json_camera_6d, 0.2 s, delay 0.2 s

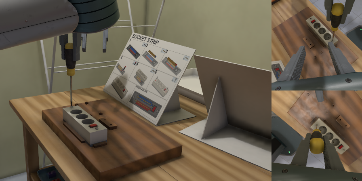R -200 -106 936, -5 95 32, 93 16 -33, 29. L -140 -145 1027, 1 92 -38, -100 -2 -8, 56. Base. Camera 463, 5 -95 -32
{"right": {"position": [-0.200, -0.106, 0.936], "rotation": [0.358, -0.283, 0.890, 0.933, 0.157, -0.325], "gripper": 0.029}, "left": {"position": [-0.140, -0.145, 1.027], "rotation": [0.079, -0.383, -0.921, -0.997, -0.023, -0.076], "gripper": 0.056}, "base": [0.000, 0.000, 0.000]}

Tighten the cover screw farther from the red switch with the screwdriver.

{"right": {"position": [-0.201, -0.100, 0.937], "rotation": [0.546, -0.254, 0.799, 0.837, 0.211, -0.505], "gripper": 0.019}, "left": {"position": [-0.140, -0.145, 1.027], "rotation": [0.079, -0.382, -0.921, -0.997, -0.023, -0.076], "gripper": 0.056}, "base": [0.000, 0.000, 0.000]}
